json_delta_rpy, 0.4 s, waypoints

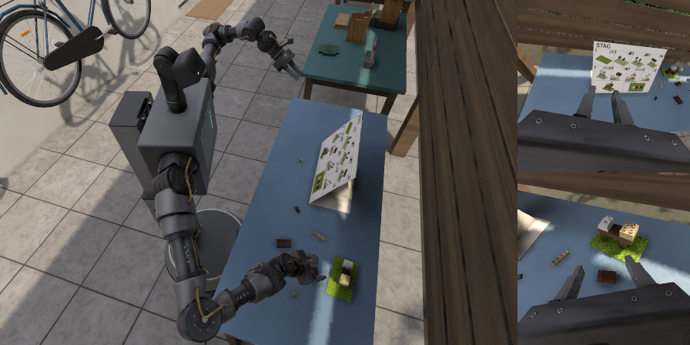R 548 -369 105, 70 26 -67, 34 -94 0, 74. L 493 433 390, 72 -38 -57, -47 -88 0, 30. Base. Camera 343 -764 1170, -2 62 -79, 100 3 0

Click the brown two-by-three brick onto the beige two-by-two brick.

{"right": {"position": {"x": -12.2, "y": 7.8, "z": -44.6}, "rotation": {"roll": 0.0, "pitch": -0.1, "yaw": -15.1}}, "left": {"position": {"x": 0.1, "y": 0.2, "z": -0.2}}}
